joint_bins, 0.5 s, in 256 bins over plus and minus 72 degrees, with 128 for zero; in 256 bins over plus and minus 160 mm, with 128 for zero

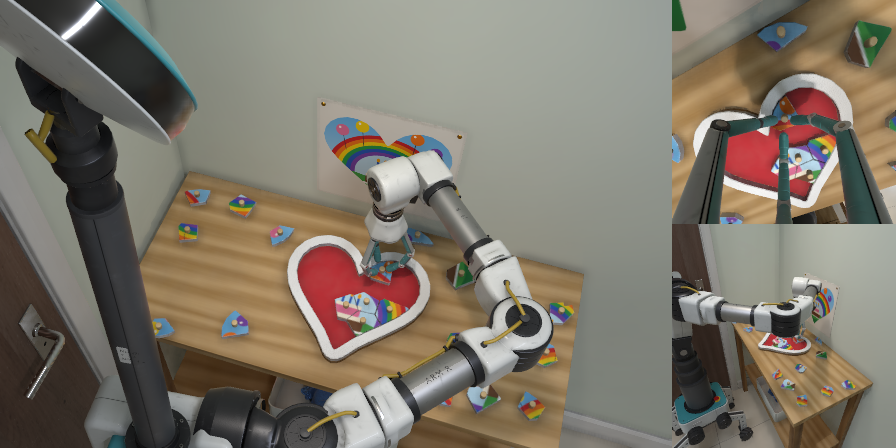R joints 97 55 -89 92 -91 91 9, 573 -259 52, 1 0 -100, -88 -47 -1, 22, tips 0 -18 199, 15 9 200, -15 9 199. Torso joints 255. Base. Camera -310 -299 1472, 56 9 -82, 19 -98 2

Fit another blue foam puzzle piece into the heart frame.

130 117 127 150 130 128 159 32 128 128 128 128 128 128 128 128 128 127 128 128 128
